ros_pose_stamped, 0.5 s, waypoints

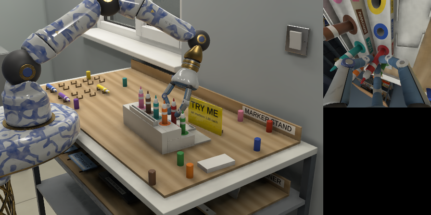R 470 -218 99, -50 -14 -86, 66 -70 -27, 14, tips 0 -18 146, 12 6 144, -12 8 146. Base. Camera -270 -1221 612, 53 77 -37, 82 -57 -2
pose: {position: {x: 0.4704, y: -0.2181, z: 0.0994}, orientation: {x: -0.882, y: -0.386, z: 0.267, w: 0.035}}
gripper: {position: 0.0141}
thumb: {thumb_x: 0.0000, thumb_y: -0.0180, thumb_z: 0.1459}
index: {index_x: 0.0118, index_y: 0.0060, index_z: 0.1445}
middle: {middle_x: -0.0117, middle_y: 0.0077, middle_z: 0.1457}
base: {forward: 0.0000, left: 0.0000, turn_left: 0.000}

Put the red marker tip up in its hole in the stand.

pose: {position: {x: 0.4707, y: -0.2177, z: 0.0800}, orientation: {x: -0.882, y: -0.386, z: 0.266, w: 0.035}}
gripper: {position: 0.0000}
thumb: {thumb_x: 0.0000, thumb_y: -0.0102, thumb_z: 0.1428}
index: {index_x: 0.0106, index_y: 0.0047, index_z: 0.1439}
middle: {middle_x: -0.0059, middle_y: -0.0012, middle_z: 0.1409}
base: {forward: -0.0001, left: -0.0001, turn_left: 0.000}
